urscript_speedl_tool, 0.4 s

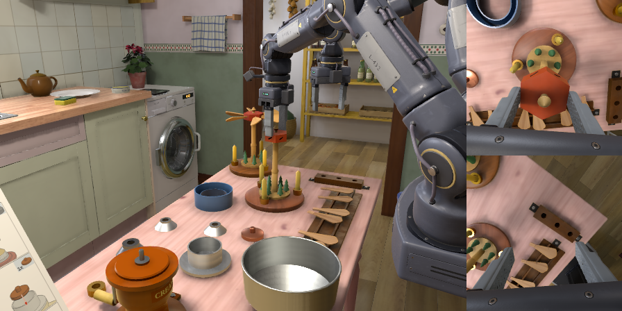R 294 230 1198, 0 100 0, 97 0 24, 78. L 116 266 1057, 0 100 0, 61 0 80, 59. Base. Camera 482, 0 31 95, 100 1 0

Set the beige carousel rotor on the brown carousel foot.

speedl(in_tool([0.000, 0.000, 0.000, 0.00, 0.00, 0.00]), a=5) # right
rq_move(74) # right
speedl(in_tool([-0.001, 0.000, -0.002, 0.01, 0.00, 0.00]), a=5) # left
rq_move(83) # left
set_base([0.000, 0.000, 0.000])
